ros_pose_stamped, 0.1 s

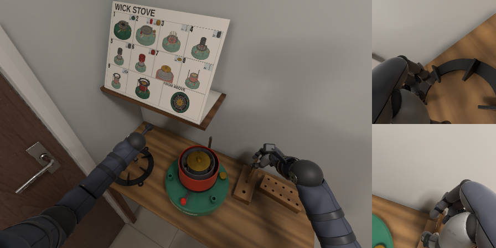R 532 -174 194, 15 46 -88, 95 -30 0, 12, tips 15 28 124, 15 66 126, 6 43 74, -10 40 66, -22 39 60. L 535 355 70, 0 0 -100, -31 -95 0, 41, tips 15 -8 125, 15 -86 126, 6 -44 74, -10 -40 66, -21 -39 60. Base. Camera 129 14 771, 68 12 -72, 18 -98 0
right_pose: {position: {x: 0.5324, y: -0.1744, z: 0.1941}, orientation: {x: -0.781, y: -0.572, z: -0.202, w: 0.147}}
right_gripper: {position: 0.0119}
right_thumb: {thumb_x: 0.0149, thumb_y: 0.0278, thumb_z: 0.1239}
right_index: {index_x: 0.0150, index_y: 0.0664, index_z: 0.1255}
right_middle: {middle_x: 0.0063, middle_y: 0.0430, middle_z: 0.0737}
right_ring: {ring_x: -0.0097, ring_y: 0.0403, ring_z: 0.0662}
right_little: {little_x: -0.0215, little_y: 0.0386, little_z: 0.0598}
left_pose: {position: {x: 0.5351, y: 0.3555, z: 0.0698}, orientation: {x: 0.987, y: -0.159, z: 0.002, w: 0.002}}
left_gripper: {position: 0.0415}
left_thumb: {thumb_x: 0.0148, thumb_y: -0.0083, thumb_z: 0.1246}
left_index: {index_x: 0.0152, index_y: -0.0858, index_z: 0.1256}
left_middle: {middle_x: 0.0061, middle_y: -0.0438, middle_z: 0.0743}
left_ring: {ring_x: -0.0102, ring_y: -0.0404, ring_z: 0.0661}
left_little: {little_x: -0.0215, little_y: -0.0391, little_z: 0.0597}
base: {forward: 0.0000, left: 0.0000, turn_left: 0.000}

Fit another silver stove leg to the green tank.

right_pose: {position: {x: 0.5264, y: -0.1891, z: 0.1839}, orientation: {x: -0.797, y: -0.552, z: -0.203, w: 0.138}}
right_thumb: {thumb_x: 0.0150, thumb_y: 0.0271, thumb_z: 0.1240}
right_index: {index_x: 0.0150, index_y: 0.0669, index_z: 0.1255}
right_middle: {middle_x: 0.0066, middle_y: 0.0432, middle_z: 0.0738}
right_ring: {ring_x: -0.0097, ring_y: 0.0401, ring_z: 0.0655}
right_little: {little_x: -0.0213, little_y: 0.0386, little_z: 0.0599}
left_pose: {position: {x: 0.5353, y: 0.3557, z: 0.0696}, orientation: {x: 0.987, y: -0.159, z: 0.002, w: 0.002}}
left_gripper: {position: 0.0418}
left_thumb: {thumb_x: 0.0148, thumb_y: -0.0080, thumb_z: 0.1246}
left_index: {index_x: 0.0152, index_y: -0.0859, index_z: 0.1257}
left_middle: {middle_x: 0.0061, middle_y: -0.0438, middle_z: 0.0737}
left_ring: {ring_x: -0.0102, ring_y: -0.0404, ring_z: 0.0662}
left_little: {little_x: -0.0211, little_y: -0.0391, little_z: 0.0598}
base: {forward: -0.0001, left: -0.0001, turn_left: 0.000}
